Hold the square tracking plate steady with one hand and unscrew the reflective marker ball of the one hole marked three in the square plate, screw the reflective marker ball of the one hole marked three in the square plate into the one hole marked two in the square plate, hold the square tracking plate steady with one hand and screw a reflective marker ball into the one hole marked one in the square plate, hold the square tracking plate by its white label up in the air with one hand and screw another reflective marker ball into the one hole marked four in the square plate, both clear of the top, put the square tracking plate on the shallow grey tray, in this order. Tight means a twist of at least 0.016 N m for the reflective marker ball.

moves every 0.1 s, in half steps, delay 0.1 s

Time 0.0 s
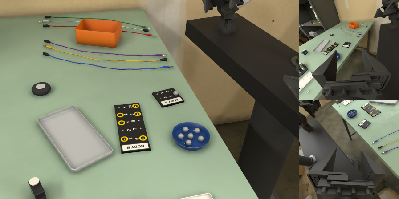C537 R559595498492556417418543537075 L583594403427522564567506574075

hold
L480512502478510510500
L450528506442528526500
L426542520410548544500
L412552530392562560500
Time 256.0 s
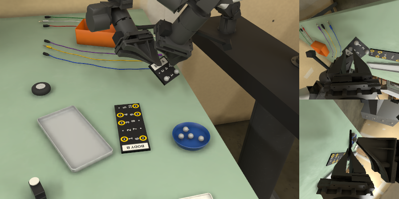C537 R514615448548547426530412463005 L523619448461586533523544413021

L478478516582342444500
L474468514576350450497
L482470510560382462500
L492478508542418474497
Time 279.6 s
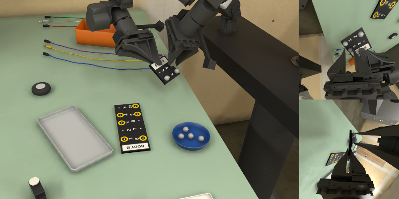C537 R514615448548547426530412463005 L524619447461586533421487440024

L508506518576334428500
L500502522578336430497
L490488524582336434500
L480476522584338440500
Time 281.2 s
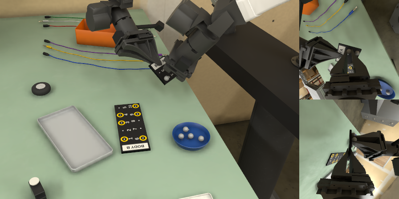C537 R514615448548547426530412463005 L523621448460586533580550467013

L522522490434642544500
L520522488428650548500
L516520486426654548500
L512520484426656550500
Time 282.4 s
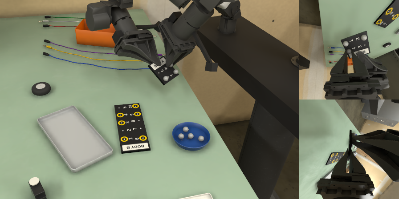C537 R514615448547548426531412464005 L522621448459585534414477455013

L480474506426648568500
L480472510426648568500
L482472512428646566500
L486474512432638562500
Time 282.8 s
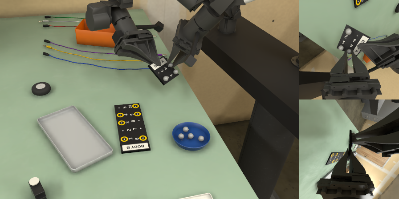C537 R514615448547548426532412464005 L522621449460585533416451525013

L492478506450608550500
L496482498468576536500
L496482496
hold
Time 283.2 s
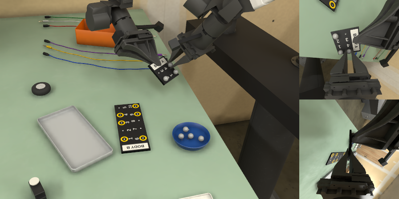C537 R514615448547548426532412464005 L522622448460586533444449565013

hold
L508478488516464490508
L518478478532418470500
L526490476548376452500
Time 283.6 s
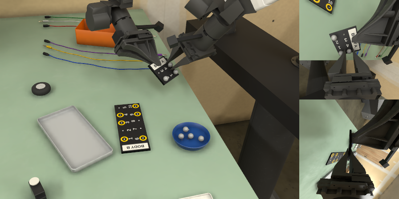C537 R514615448547548426531412464005 L523622447460586533436448557021

L530502480558350438503
L532512488566336430500
L534526498572332424500
L536530500574330422500
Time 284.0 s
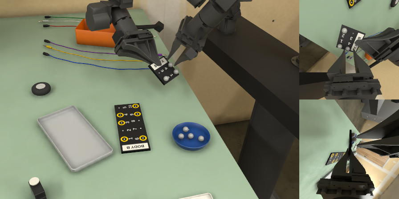C537 R514615448547548426531412464005 L523618447459585532409458497024

L530520504576330424500
L520508510576330428500
L512502516576332430500
L506502520578334432500
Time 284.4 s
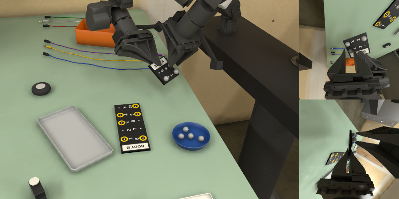C537 R514615448547548426531412464005 L524619446461586532433497426024

L500500522578334432497
L492490522582336436500
L482478522586338442500
L478478520586338444500
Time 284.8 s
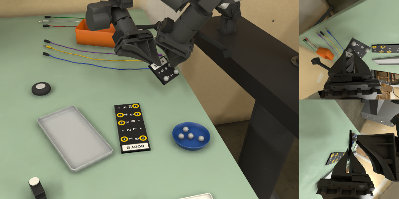C537 R514615448547548426531412464005 L523618447459585533512541410021

L478484516586338442500
L478478512584342444500
L474470512580352450497
L482474508562382462500
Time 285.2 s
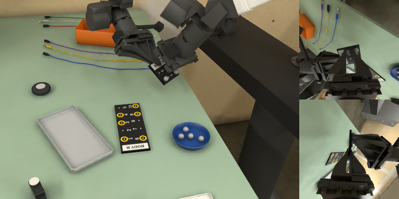C537 R514615448547548426531412464005 L523621448460586533570551450018

L494484506544418474497
L496492506528450484500
L500500504514478492497
L508508500492520502500
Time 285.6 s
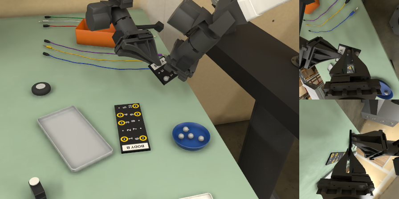C537 R514615448547548426532412464005 L523621449459585533586548484013

L518518494472560514497
L522522492454598526500
L524524490438624536500
L522524486430640542500
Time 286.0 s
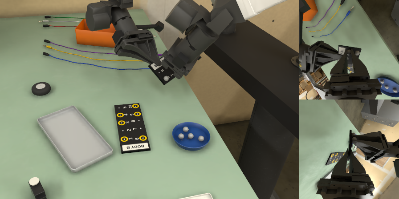C537 R514615447547547426531412464005 L523621449460585533567552447013

L518524482426650546500
L514522480424652548500
L508520480424654550500
L504518482424654550500
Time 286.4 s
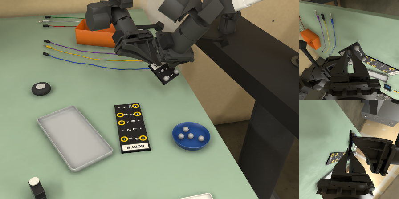C537 R514615447547547426531412464005 L523621448460585533514541410013

L498514482424652552500
L490500486424652556500
L482486490424650562500
L478480494424650566500
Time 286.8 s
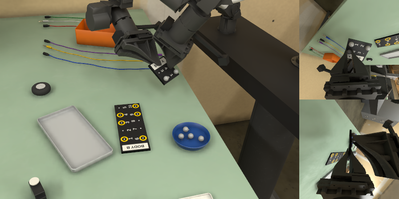C537 R514615448547548426532412464005 L523621448459585533446507416013

L478476498424650566500
L478474502424650566500
L480474506424650568500
L480472510426650568500
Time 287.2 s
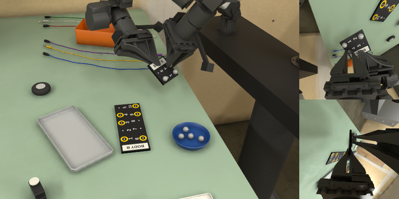C537 R513615448547548426532412464005 L522621447459586532410468471013

L482472514426650566500
L486472516428646564500
L490476516434638560500
L496480510450610546500
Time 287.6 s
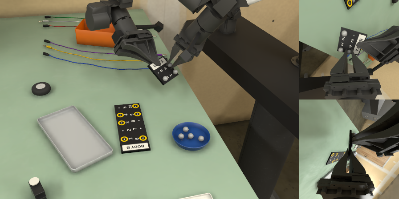C537 R513615448547548426532412464005 L522621448459585532429448548013

L500486502468576530500
L502488500
L502488500
hold
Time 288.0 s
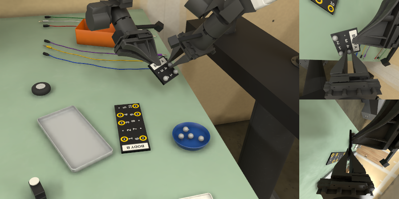C537 R514615448547548426531412464005 L521621448459585532446449567013

hold
L518500502516472482508
L530512504530434462500
L536512502546396448500
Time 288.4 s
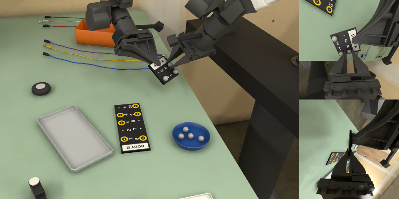C537 R514615448547548426531412464005 L522622448460586532442449563021

L534508500554370440503
L532514496560356436500
L532518492564348432500
L530516494566346432500
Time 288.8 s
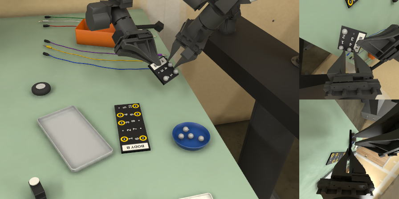C537 R514615448547548426531412464005 L524620448461586532409459498024

L526512500568344432500
L520510502568344434500
L516508508568346434500
L512508512568350436500
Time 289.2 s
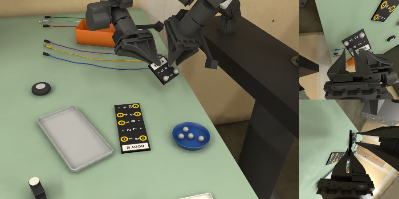C537 R514615448547548426531412464005 L524619447461586532422488438024

L506506516570350436500
L500510518572350438500
L492510520574350440497
L486492522576352444500
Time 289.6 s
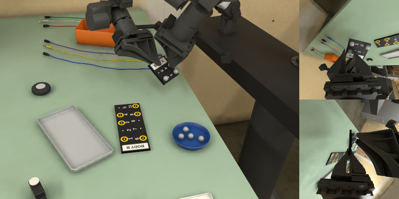C537 R514615448547548426531412464005 L524619447460586533487530406021

L480478522578352448500
L482478518578354448500
L480476514578352448500
L478470510576356450500
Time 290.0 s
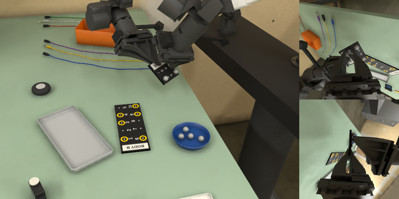C537 R514615448547548426531412464005 L523621448461586533547549427021

L476468508572364456497
L484474508556394466500
L494484508540426476500
L496490508526456486497
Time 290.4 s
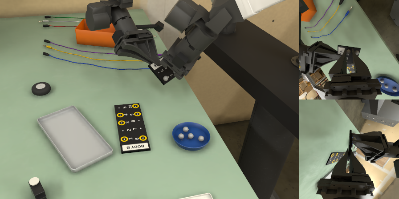C537 R514615448547548426531412464005 L523621448461586533584548475018

L500498508512480494500
L510508502492520504497
L520514496472562514500
L524518490454598528497
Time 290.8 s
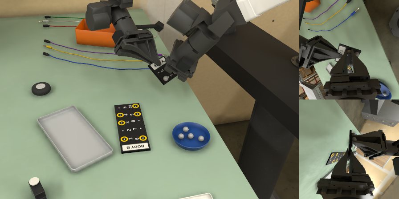C537 R514615448547548426531412463005 L523621449460585533585549478013

L524520488438626536500
L522522486432642542500
L518522482426650546500
L514520482426654550500
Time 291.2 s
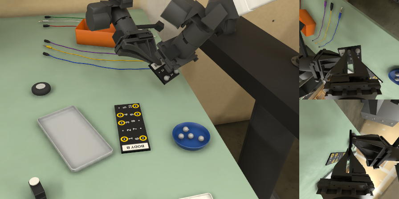C537 R514615448548547426531412464005 L523621449460586533548550427013

L508518480424656550500
L504516482424656550500
L498512484424654552500
L490498488424652558500
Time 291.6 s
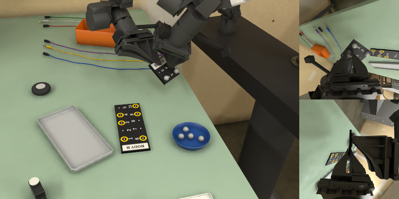C537 R514615448548547426531412464005 L523621448460586532469521407013

L482484492426650564500
L478480496426650566500
L478474500426650566500
L478472504426650568500
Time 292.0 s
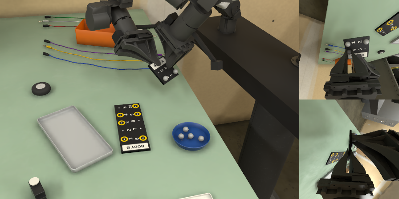C537 R514615448547548426532412464005 L522621448460586532422486439013

L478472508426650568500
L478470512428652568500
L480470514428652568500
L484470516430648566500
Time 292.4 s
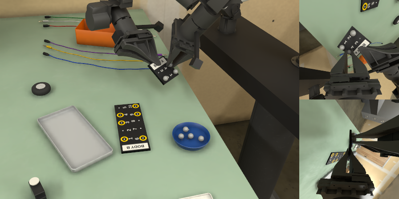C537 R514615448547548426532412464005 L522621448460586532411455507013

L488472518434638562500
L496478510450608548500
L500484502468576532500
L502484500
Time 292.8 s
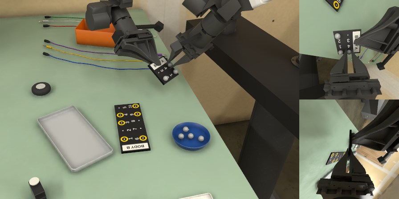C537 R514615448547548426531412464005 L522621448459585532440448561013

hold
hold
L518498502516472482508
L534510502532430460500
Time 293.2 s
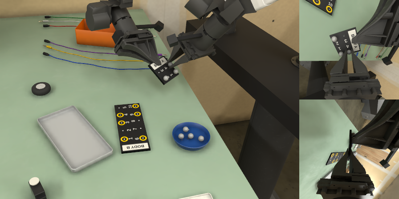C537 R514615448547548426531412464005 L521621448459585532447449568020

L540510502546394446500
L536508500556368438503
L532512498560356436500
L532518492564348432500
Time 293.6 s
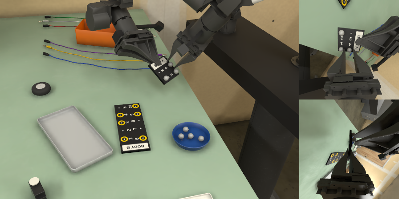C537 R514615448547548426531412464005 L523619448461586533415452523024

L528516494566346432500
L524512498566344432500
L522510500566346432500
L518510506566348434500
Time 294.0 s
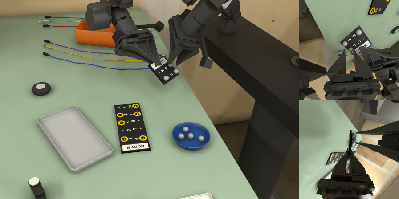C537 R514615448547548426531412464005 L524619447461586533415479452024

L514508514568350436500
L508506518570350436500
L498510520570350438500
L490510520572350440497
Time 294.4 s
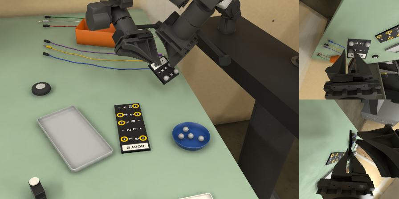C537 R514615448547548426531412464005 L525619447461586533463518409024

L482494520574352446500
L478476520578352450500
L478478518578354450500
L480474514578354448500
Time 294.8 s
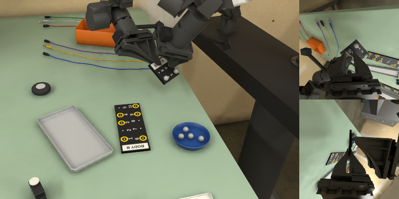C537 R514615448547548426531412464005 L523621448461586533540548422021

L476466512576358452500
L478468510572366456497
L488476510556394466500
L496484510538426476497
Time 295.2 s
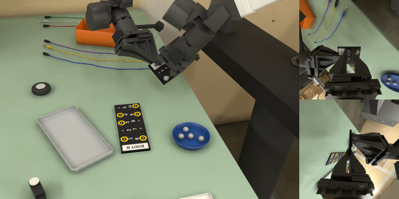C537 R514615448547548426531412464005 L523621448460586533580550466018

L498492510524456484500
L502500506512480492497
L510508500492520502500
L520518494472562514497
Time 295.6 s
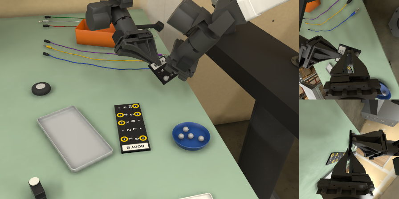C537 R514615448547548426531412464005 L523621449460586533587547483013

L524520492454600528500
L526524488438626536500
L522524486432642542500
L518522482428650546500
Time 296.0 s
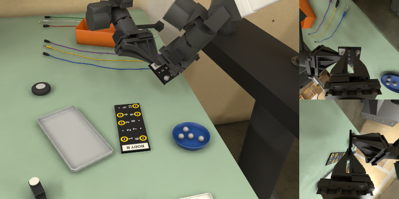C537 R514615448548547426531412464005 L523621449460586533561552440013

L514520482426654548500
L510520482426656550500
L504516482424656552500
L498512484424654552500
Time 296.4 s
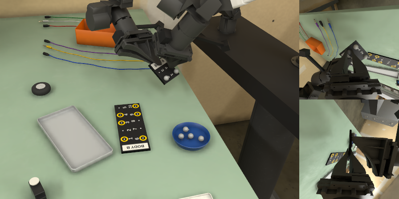C537 R514615448548547426531412464005 L523621448460586533496534406013

L490498488424652558500
L482486492426650564500
L480480496426650566500
L478476500426650566500
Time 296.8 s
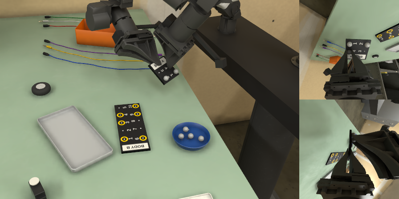C537 R514615448547548426532412464005 L523621448460586532433496426013

L478474504428650566500
L478472508428650566500
L480472512428652566500
L480472516428652568500
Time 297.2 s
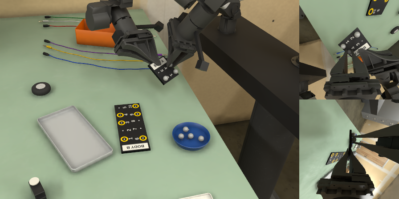C537 R514615448547548426532412464005 L522621448460586532409461489013

L484472518430648566500
L490474518434638560500
L496480512450610546500
L500484504468576532500
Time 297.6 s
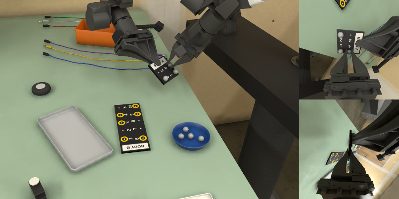C537 R514615448547548426532412464005 L522621448459586532433448553013

L502486502484548520500
L502486500
hold
hold
